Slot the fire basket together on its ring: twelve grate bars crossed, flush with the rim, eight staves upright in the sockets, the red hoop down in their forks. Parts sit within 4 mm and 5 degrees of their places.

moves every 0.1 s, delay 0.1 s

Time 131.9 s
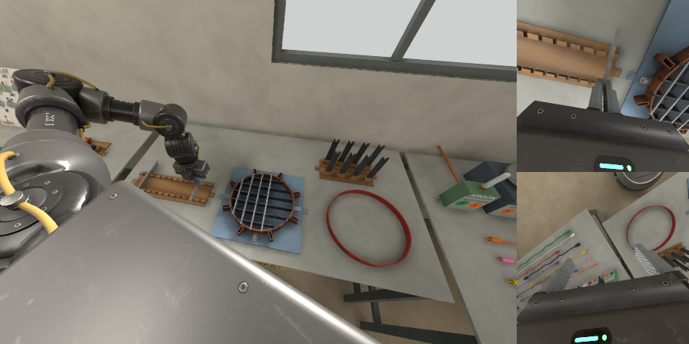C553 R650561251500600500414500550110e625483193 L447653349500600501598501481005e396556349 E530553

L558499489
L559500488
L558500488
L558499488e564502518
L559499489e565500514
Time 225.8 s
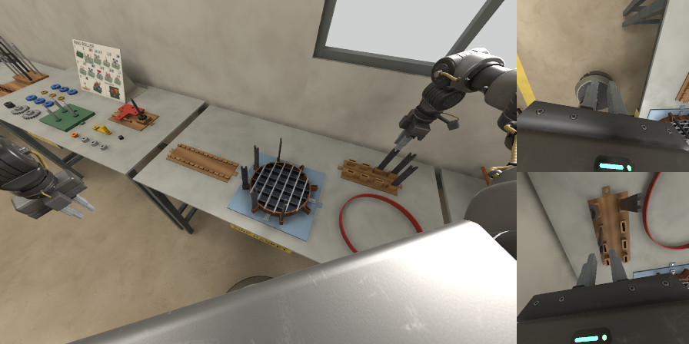C553 R640628378499600500460500408024e629545320 L377621305500600500562500578018e351531255 E485553

hold
hold
R500500500
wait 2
R500508500
R500517500
R500526500
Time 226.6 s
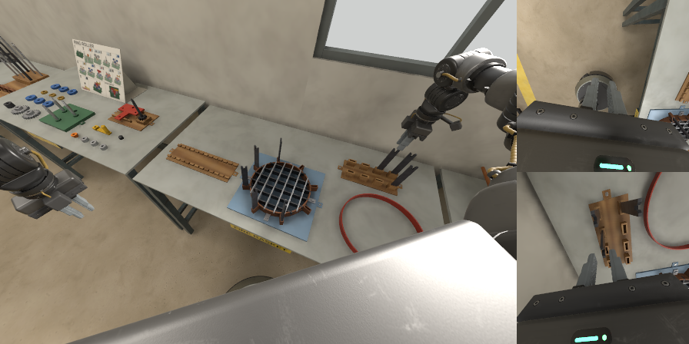C553 R641629378500600501459500409024e629545320 L377621305500600500562500578018e351531255 E485553

R500529501
R500526500
R500520500
R500510500
hold
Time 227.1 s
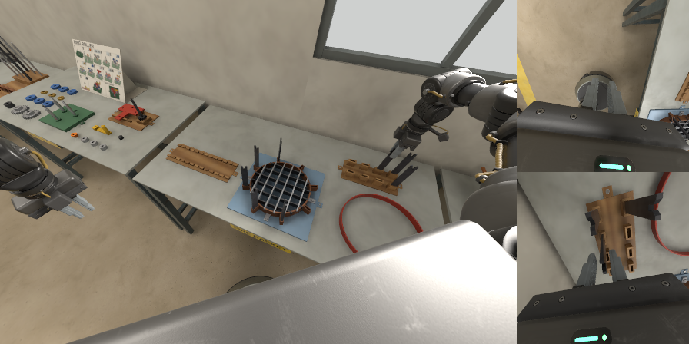C553 R641642378500600500459500409024e628552321 L377621305500600500562500578018e351531255 E485553

hold
R500500499500500500476
hold
R500500500
hold
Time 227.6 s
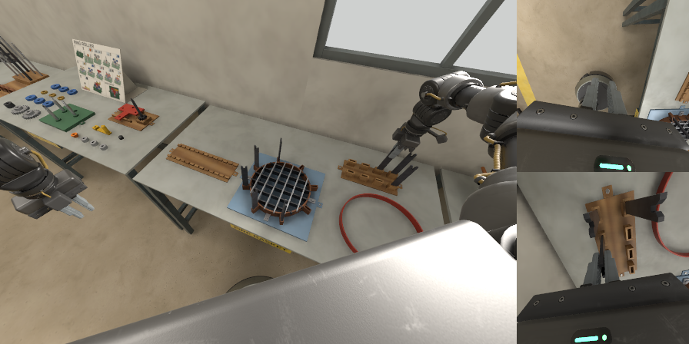C553 R641643378500600500459500409006e628552322 L377621305500600500562500578018e351531255 E485553

hold
hold
R500491500
R500481500
R499470500
R498466499500499500500
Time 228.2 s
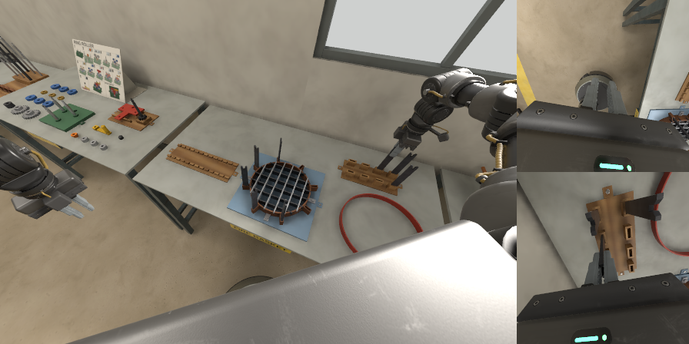C553 R641638378500600500459500409006e628549321 L377621305500600500562500578018e350531255 E485553

R494468496500496500500e505479493
R490476494500492500500e508484491
R484485491500487500500e510488488
R480491489500483500500
R476497486500479500500
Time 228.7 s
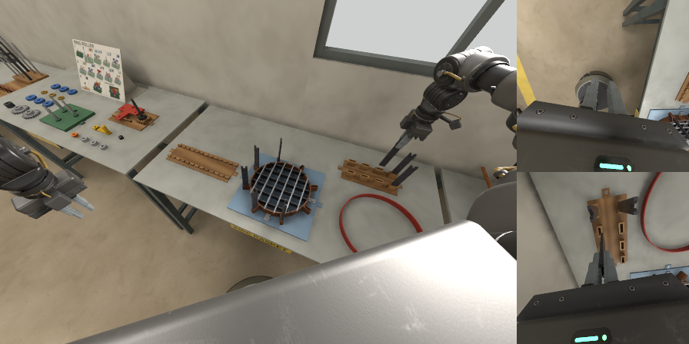C553 R638627376500600501468500405006e631543317 L377621305500600500562500578018e351531255 E485553

R475497486500479500500
R474499486499478500500
R474499486499478500500
R474499486500478501500
R475499486500478501500
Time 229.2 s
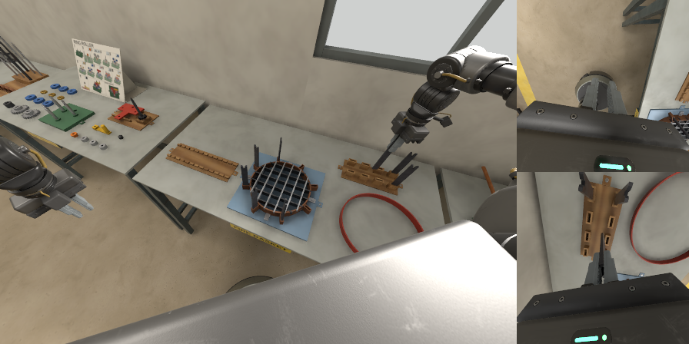C553 R626625370500600500504500400006e635541312 L377620305500600500562500578018e351531255 E485553

R475500486500479501500
R475500486500479500500
R474499486500479500500
R474499486500478500500
R475499486500478500500
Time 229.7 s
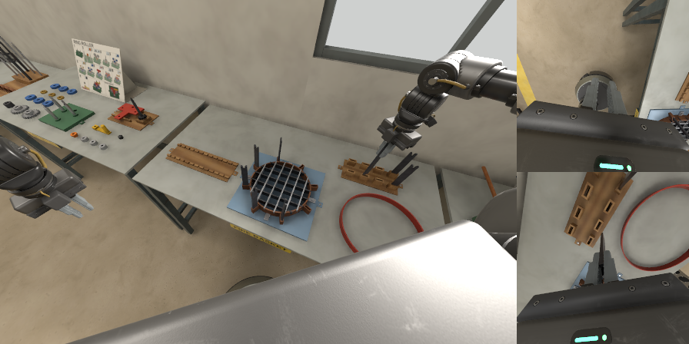C553 R612625362500600500542500409006e637541310 L377620305500600500562500578018e351531255 E485553

R475499486500478500500
R475499486500479500500e497495503
R474499486500479500500
R475499486500479500500
R474500486499478501500
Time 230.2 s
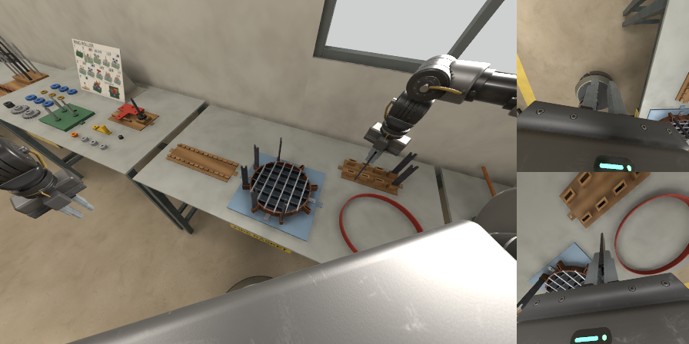C553 R600626356500600501572500431006e636540311 L377621305500600500562500578018e351531255 E485553

R475500486499478501500
R475499486500478500500
R475499486500479500500
R475499486500479500500
R474499486500479500500
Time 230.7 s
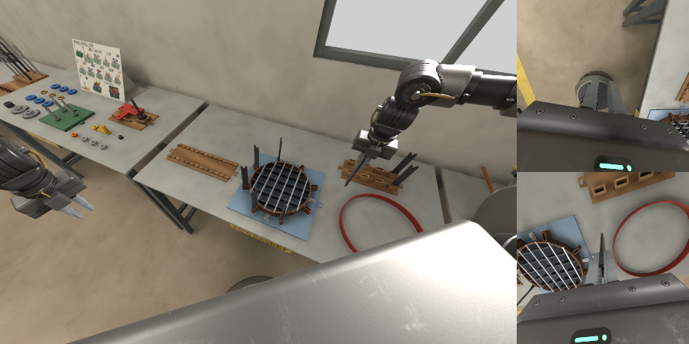C553 R589626350500600500591500458006e634540314 L377621305500600500562500578018e351531255 E485553

R475499487500478500500
R474499486500478500500e486493513
R475500486500479500500e486493513
R474499486500478500500e485495514
R475499486499478500500e484496514
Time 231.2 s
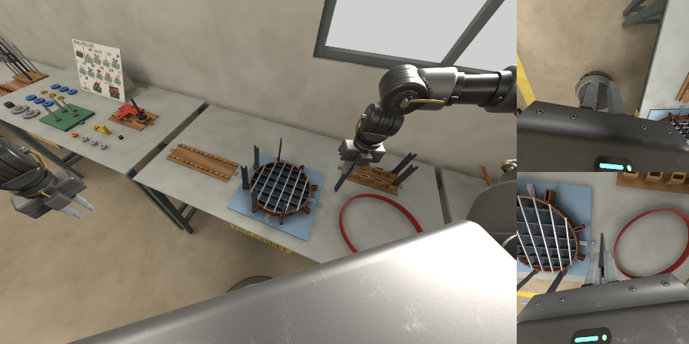C553 R576626343500600501600500493006e628538320 L377621305500600500562500578018e351531255 E485553

R474499486500478501500e484495513
R475500486500479501500
R475499486500479500500
R475499486500479500500
R474499486500478500500
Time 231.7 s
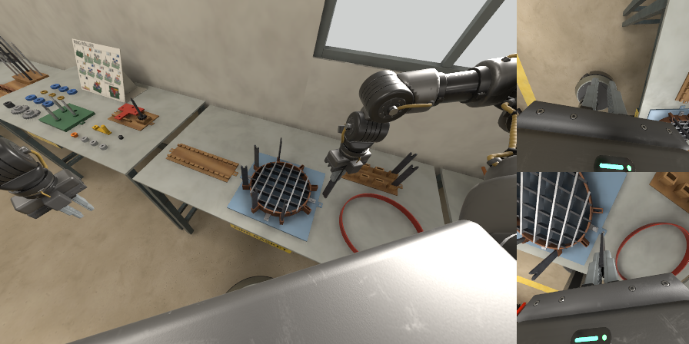C553 R563626336500600500594500533006e617535328 L377621305500600500562500578018e351531255 E485553

R475500486500478500500
R476501487500480500500
R478502488500482500500
R483505490499485500500
R488508493499489500500
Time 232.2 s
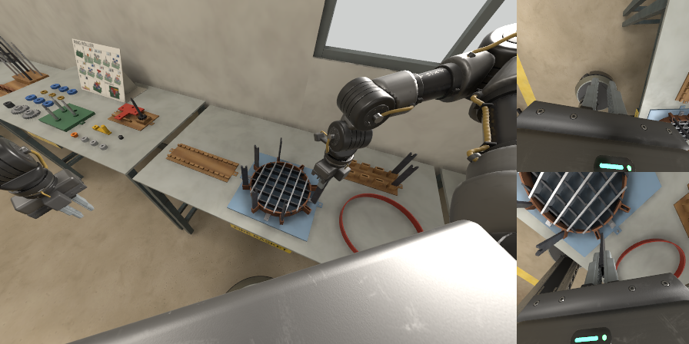C553 R552626330500600501580499561006e608535334 L377621305500600500562500578018e351531255 E485553

R493512496500494501500
R497513499e494507503
R500509499
hold
hold
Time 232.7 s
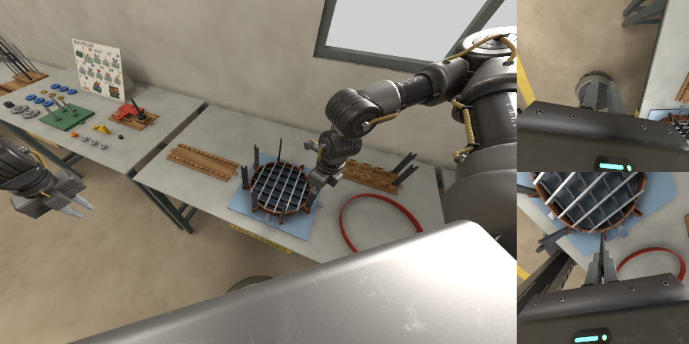C553 R549631328500600500573500569006e603538337 L377620305500600500562500578018e351531255 E485553

R500499500
hold
hold
R501503499
R501506498
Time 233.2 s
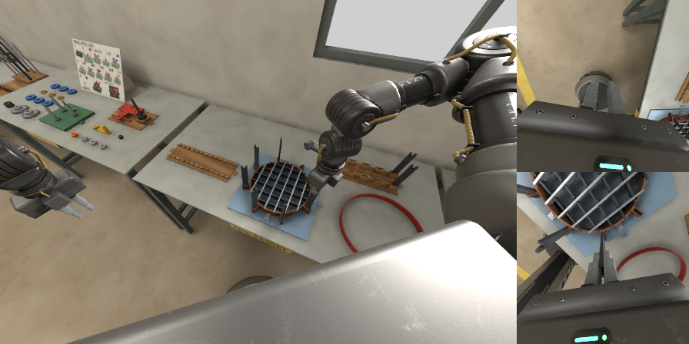C553 R549631328499600500573500569006e604538337 L377620305500600500562500578018e351531255 E485553

R501507498
R501505500
R502502502
R503501503
R505502504
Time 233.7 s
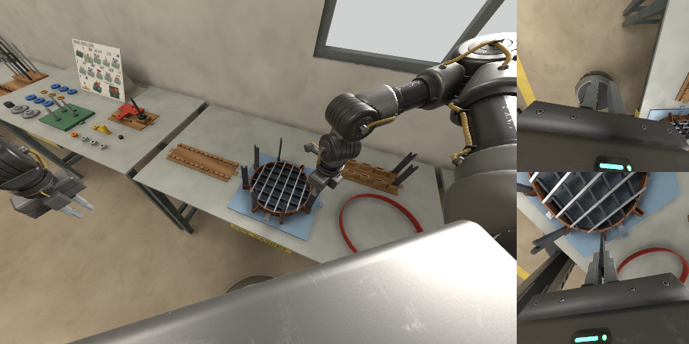C553 R550633328499600500573501569006e604540337 L377621305500600500562500578018e351531255 E485553

R505502504
R502503501
R499504499501500498500
R498503498
hold
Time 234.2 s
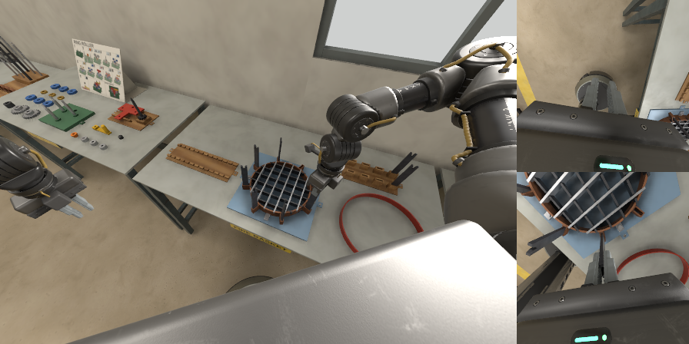C553 R550635329499600500573501569006e605541337 L377620305500600500562500578018e350531255 E485553

hold
hold
hold
R500500500
R500501500
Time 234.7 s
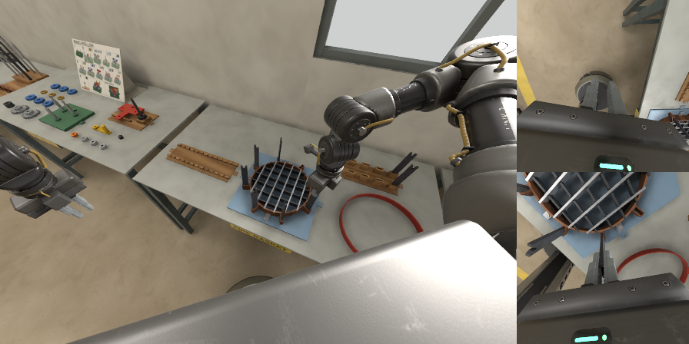C553 R550635328500600500573500569006e604541338 L377620305500600500562500578018e351531255 E485553

R500507500
R500512500
R500516500
R500515500
R500509500
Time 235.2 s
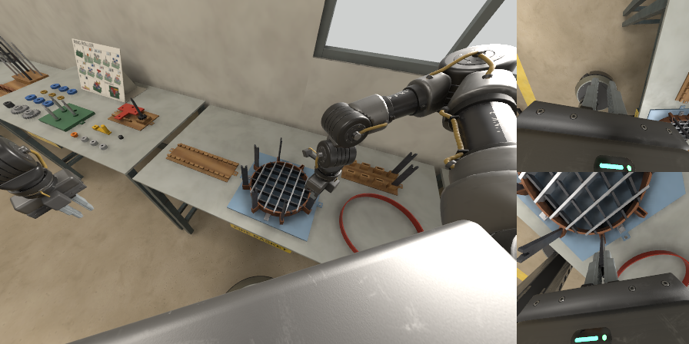C553 R550641328500600500573500569006e603545338 L377620305500600500562500578018e351531255 E485553

hold
hold
R501501500500500500518
hold
hold
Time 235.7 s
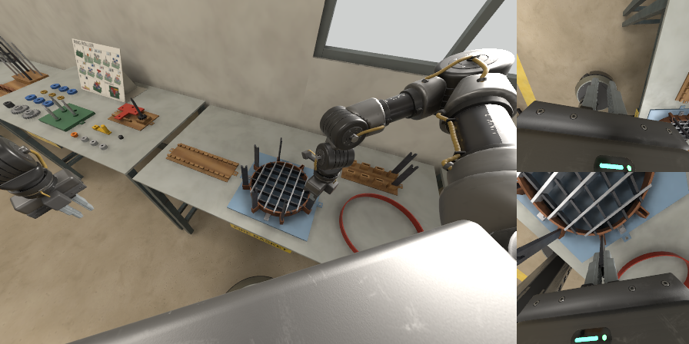C553 R550642328500600500573500569010e603546338 L377621305500600500562500578018e351531255 E485553

hold
hold
hold
hold
hold
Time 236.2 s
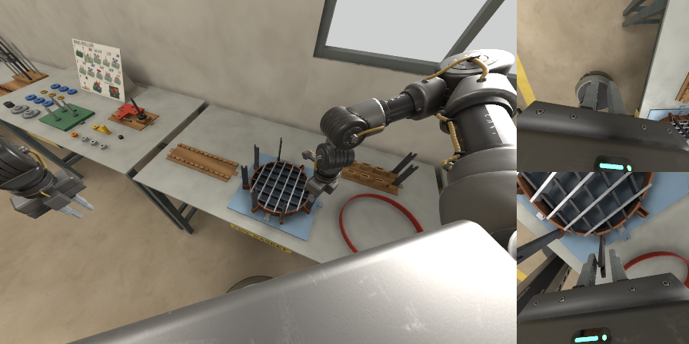C553 R550642328500600500573500569024e603546338 L377620305500600500562500578018e351531255 E485553

hold
R500498500
R499491500
R499482500
R500471499
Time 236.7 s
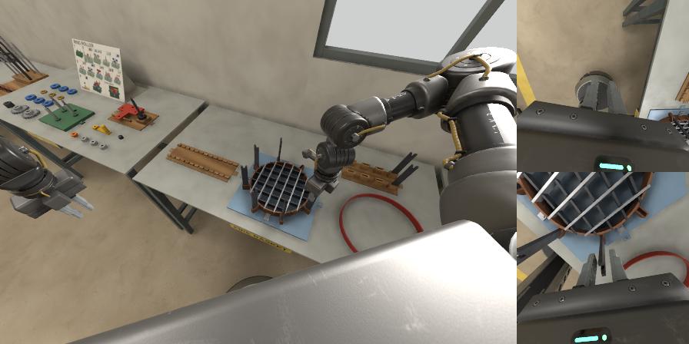C553 R550640328500600500573500569024e603545338 L377620305500600500562500578018e351531255 E485553

R502466499
R508468501500499500500e510473490
R516476505500498500500e517474486
R532485509500496500500e533480477
R546492513500495500500e545493469
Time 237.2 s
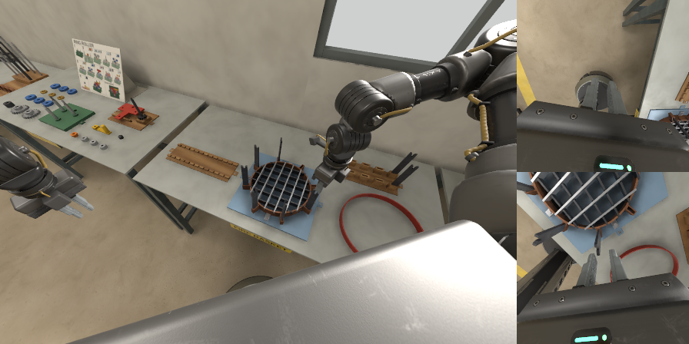C553 R554626330500600500571500570024e608534335 L377621305500600500562500578018e351531255 E485553

R556498515499494499500
R560501517500493499500
R561502517500493500500
R560502517500493500500
R561502517500493499500
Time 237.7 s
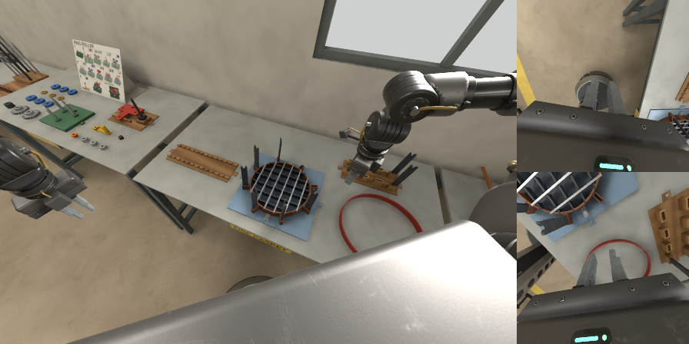C553 R581626337500600500564500577024e631536317 L377621305500600500562500578018e350531255 E485553

R560503517500493499500
R560503518501493499500
R560502518501493500500
R560502518500493499500
R561502518500493499500
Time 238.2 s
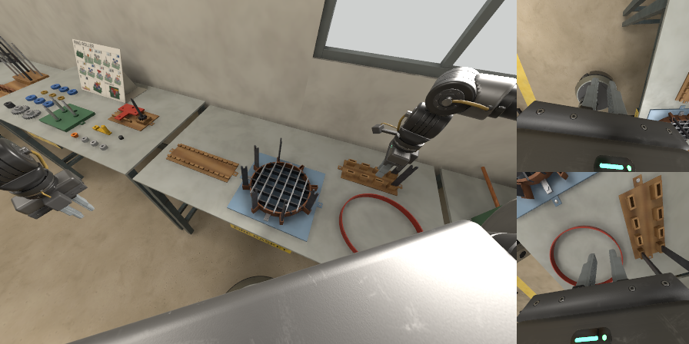C553 R610627345499600500554501584024e644544300 L377621305500600500562500578018e351531255 E485553

R560502518500493499500
R560502518501493499500
R557502517501493499500
R550501515501494499500e497497504
R538501513500495499500e495494509
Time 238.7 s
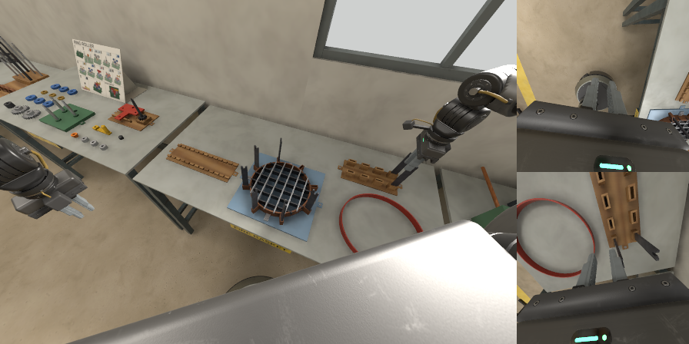C553 R639628353499600500544501590024e647547295 L377621305500600500562500578018e350531255 E485553

R526500510
R513499506501498499500
R505499503501499499500
hold
hold
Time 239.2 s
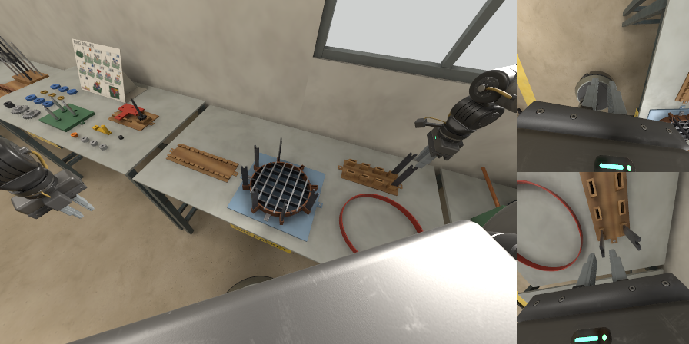C553 R648628356500600500540500591024e646545298 L377621305500600500562500578018e351531255 E485553

R499500500
hold
hold
hold
R500507499500501500500
R499516499
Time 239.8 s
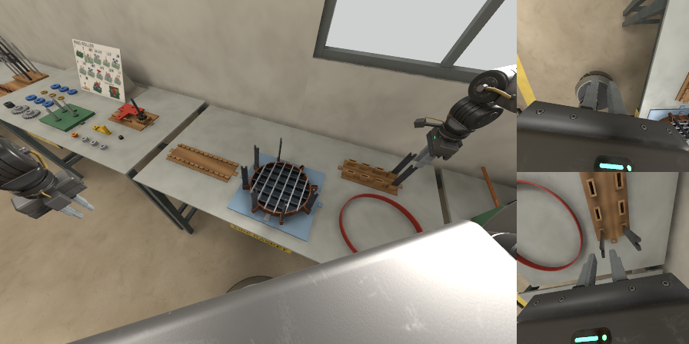C553 R648628356500600500541500591024e646545298 L377621305500600500562500578018e351531255 E485553

R499526500
R500530500
R500527500
R500520500
R500510500
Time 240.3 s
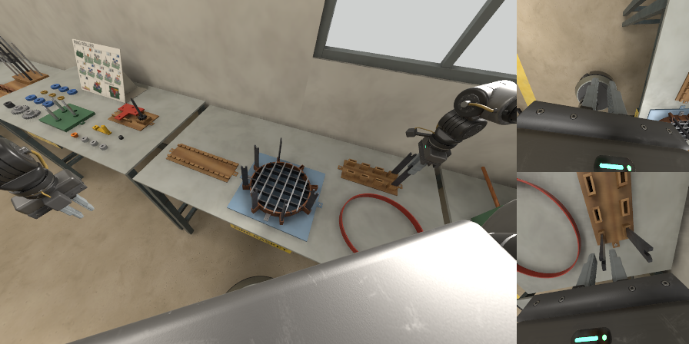C553 R648640356500600500541500591024e645548299 L377621305500600500562500578018e351531255 E485553

hold
hold
R500500500500501500476
hold
hold
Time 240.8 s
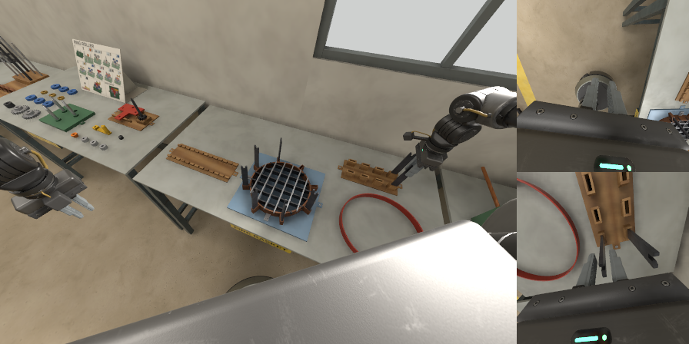C553 R648642356500600500542500591024e644549300 L377621305500600500562500578018e351531255 E485553

hold
hold
hold
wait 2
R499491500
R499482500
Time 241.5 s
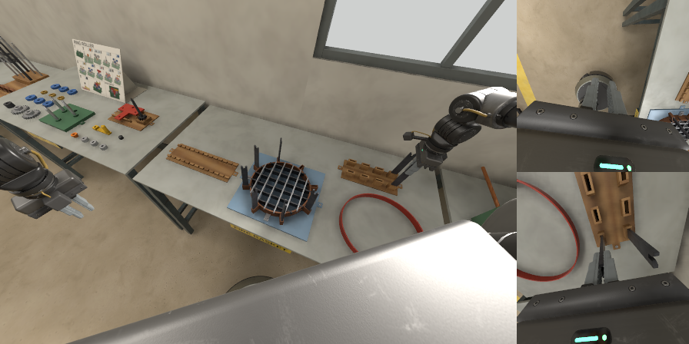C553 R648642356501600500542500591006e644549300 L377621305500600500562500578018e351531255 E485553

R499471500
R498466500500501501500
R493468501500504501500
R487476503500507500500
R478485506500512500500
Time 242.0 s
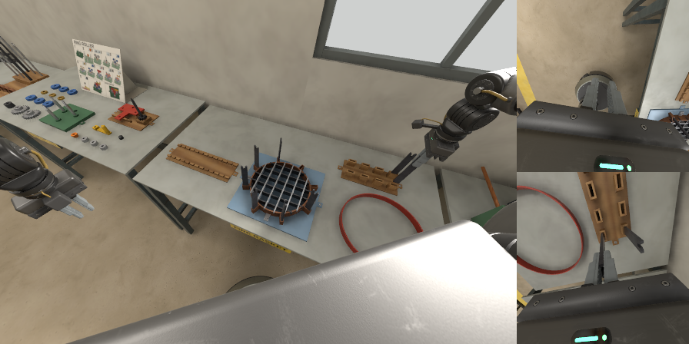C553 R646629356500600500545500589006e646546298 L377621305500600500562500578018e351531255 E485553

R471491508500516500500
R466495508500519500500
R463497508500521500500
R462499508500522500500
R463500509500521500500
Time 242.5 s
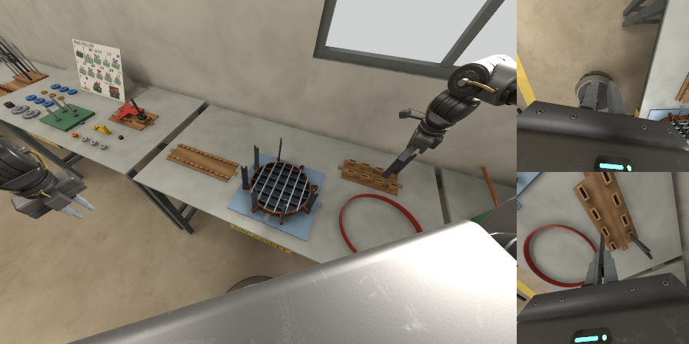C553 R631626360500600500569500572006e643544302 L377621305500600500562500578018e351531255 E485553

R463500509500521501500
R463499510500521501500e486490518
R463499509500521500500
R463498509500521500500
R463499508500522500500
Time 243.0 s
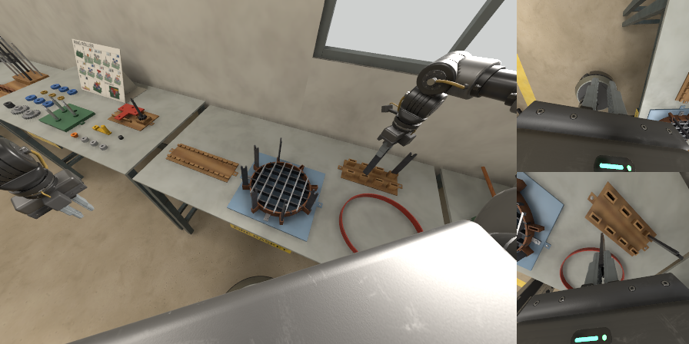C553 R613626365500600500590500544006e637541310 L377621305500600500562500578018e350531255 E485553

R464499509500522501500
R463500509500521500500
R463499509500521500500e478492521
R463499509500521500500e477489520
R463498509500521501500
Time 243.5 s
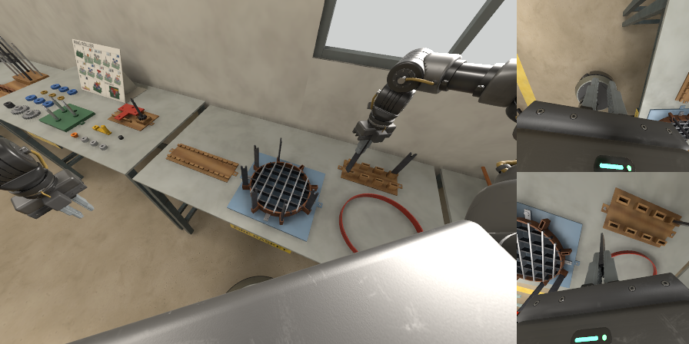C553 R595626369500600500600500510006e628539320 L377621305500600500562500578018e350531255 E485553

R463499508500521500500
R463499508500521500500
R463500509500522500500
R463499509500522500500e473496518
R463499509500521500500e472493517
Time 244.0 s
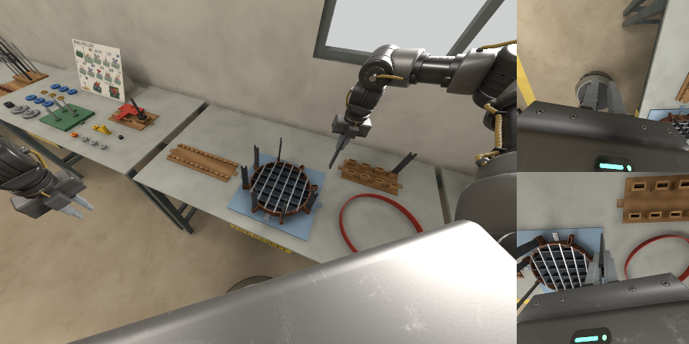C553 R576626374500600500595500470006e614537331 L377621305500600500562500578018e350531255 E485553

R463498509500521500500e471492516
R463499509500521500500
R464500509500521500500
R466501509500520501500
R469502507500518501500
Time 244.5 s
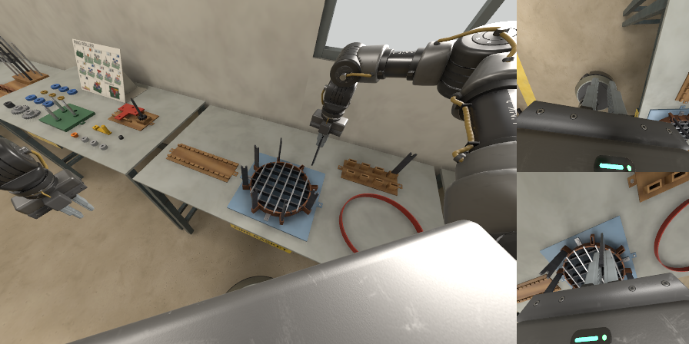C553 R558626378500600500579500439006e600536339 L377621305500600500562500578018e351531255 E485553

R475505505500514500500
R482508504500510500500
R490512502500506500500
R497512501
R500509500
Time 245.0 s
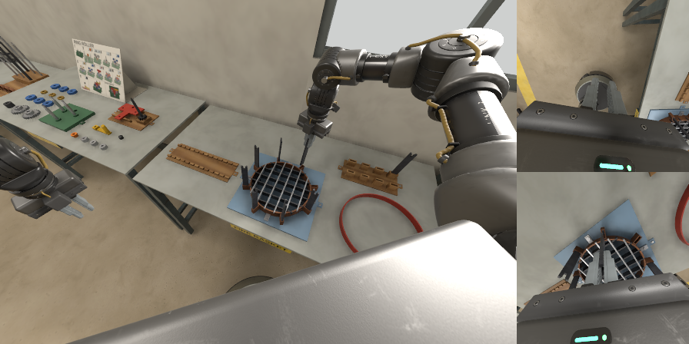C553 R550630380499600500569500427006e593539342 L377621305500600500562500578018e351531255 E485553

hold
hold
hold
hold
hold
R500502500
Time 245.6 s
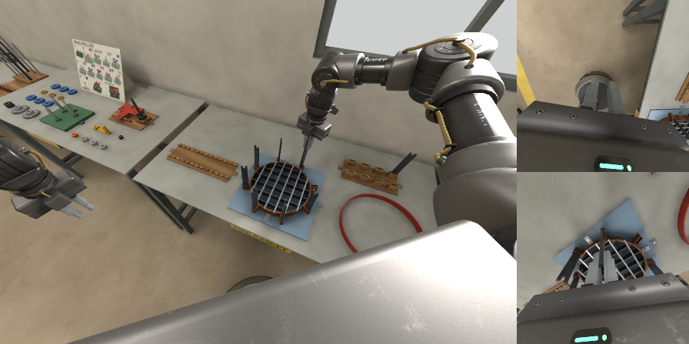C553 R550632380499600500569500428006e593541342 L377621305500600500562500578018e351531255 E485553

R500505500
R500507499
R501505499
R502503498
R503501497
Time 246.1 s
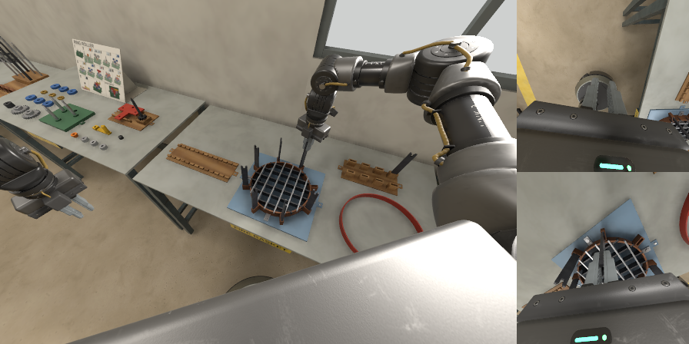C553 R550634380499600500569500428006e593542342 L377621305500600500562500578018e351531255 E485553

R505501495
R505502496
R502503499
R498504501
R497503502
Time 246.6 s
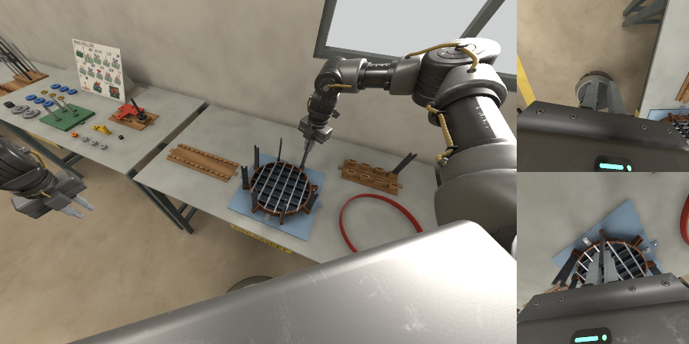C553 R551635379498600501569502427006e594543342 L377621305500600500562500578018e351531255 E485553

R498501501
hold
hold
hold
R500506500
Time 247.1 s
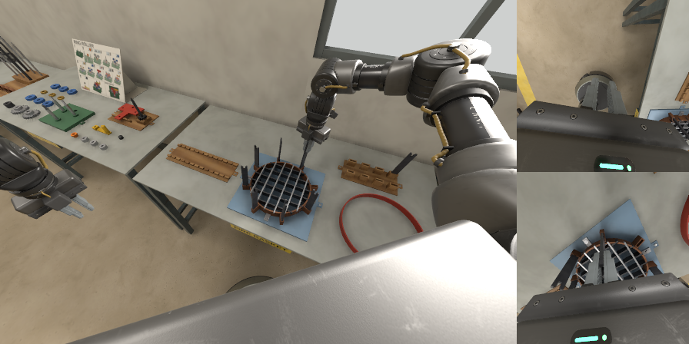C553 R551636380499600500569500428006e593543342 L377621305500600500562500578018e351531255 E485553

R500512500
R500516500
R500515500
R500509499
hold
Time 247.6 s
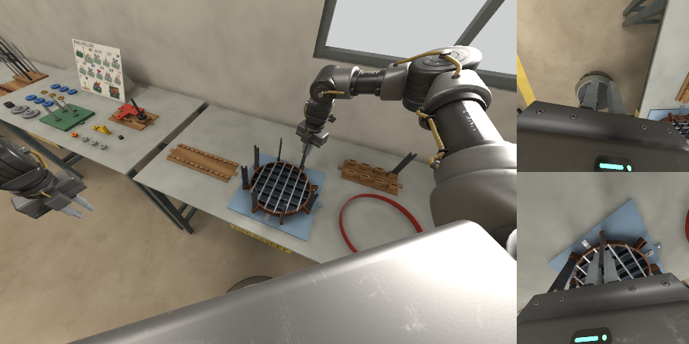C553 R551641380499600500569500428006e592547343 L377621305500600500562500578018e351531255 E485553

hold
R500500500
hold
R500501500500500500518
hold
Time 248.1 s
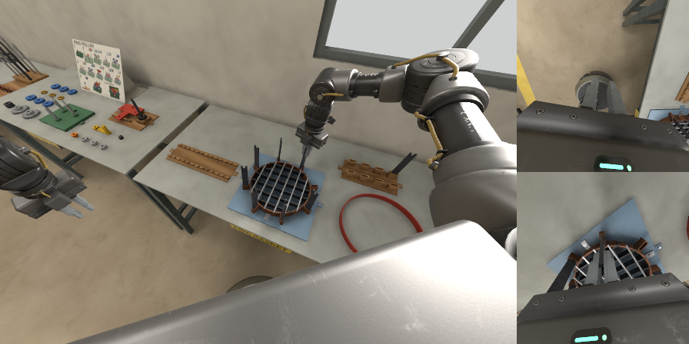C553 R551642380499600500569500428006e592547343 L377621305500600500562500578018e351531255 E485553

hold
hold
hold
hold
hold
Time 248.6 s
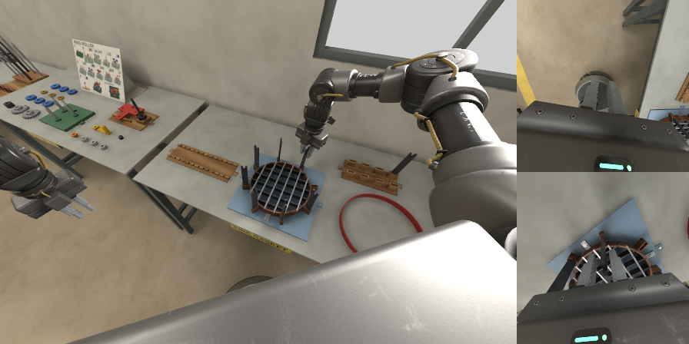C553 R551642380499600500569500428024e592548343 L377621305500600500562500578018e351531255 E485553

hold
R500491500
R500482500e500485499
R500472500e502481498
R501468499e503479497
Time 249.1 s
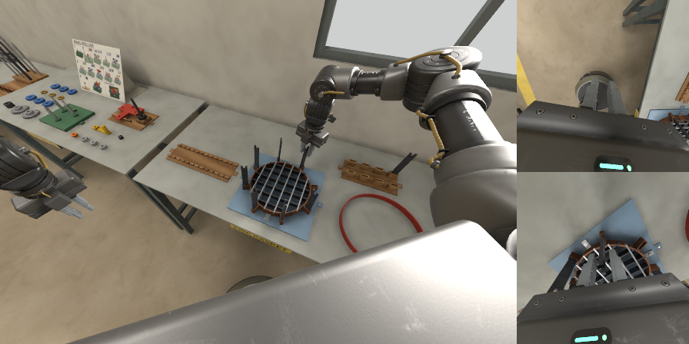C553 R551639380499600500569500428024e593545342 L377621305500600500562500578018e351531255 E485553

R504469499500501500500
R510476499500503499500e507481495
R523484499500508499500e514482492
R536489498500512500500
R549495496500516500500
